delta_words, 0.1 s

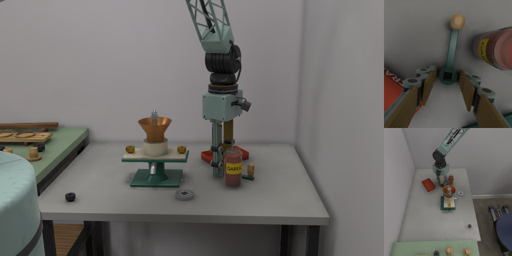R 90 487 1274, 0 100 0, -52 0 -86, 49. Base. Camera 512, 0 27 96, 100 1 0

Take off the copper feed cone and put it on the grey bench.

R right 0 tipaway 0 close 1 B500500500
